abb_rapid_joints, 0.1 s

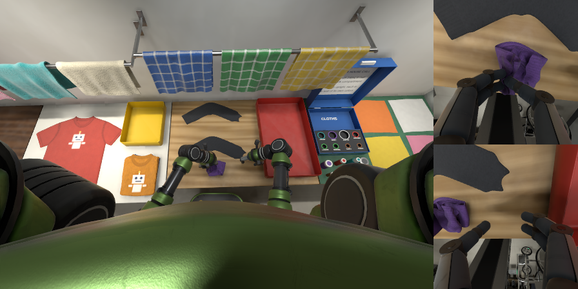R joints 13 -16 96 46 -93 74, 339 -180 102, 0 14 -99, 0 -99 -14, 52, tips 0 -35 145, 12 34 146, -12 34 146. L joints -24 -17 98 38 -66 107, 324 46 97, 0 0 -100, 8 -100 0, 0, tips 0 6 142, 12 -8 144, -12 -8 144. Torso joints 816. Base. Head 0 69. Camera 88 0 1016, 36 0 -93, 0 -100 0
T_ROB_R: MoveAbsJ [13.1,-15.9,96.5,46.5,-93.1,74.3], vmax, fine, tool0;
T_ROB_R: g_MoveTo 52.2;
T_ROB_R: Set_thumb [0.0,-35.4,145.5];
T_ROB_R: Set_index [11.5,34.0,146.4];
T_ROB_R: Set_middle [-11.5,33.9,146.3];
T_ROB_L: MoveAbsJ [-23.7,-16.9,98.4,38.5,-65.7,106.8], vmax, fine, tool0;
T_ROB_L: g_MoveTo 0.0;
T_ROB_L: Set_thumb [0.0,5.9,141.7];
T_ROB_L: Set_index [11.5,-8.0,144.1];
T_ROB_L: Set_middle [-11.5,-8.0,144.0];
Set_torso [815.8];
Set_base [0.0,0.0,0.0];
Set_head [0.0,68.7];

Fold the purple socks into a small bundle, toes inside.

T_ROB_R: g_MoveTo 52.7;
T_ROB_R: Set_thumb [0.0,-35.1,145.4];
T_ROB_L: MoveAbsJ [-25.2,-15.1,96.2,39.3,-65.9,105.5], vmax, fine, tool0;
T_ROB_L: Set_thumb [0.0,-3.8,136.9];
T_ROB_L: Set_index [11.5,0.4,140.5];
T_ROB_L: Set_middle [-11.5,1.0,140.1];
Set_base [-0.2,0.0,0.0];
Set_head [0.1,68.6];
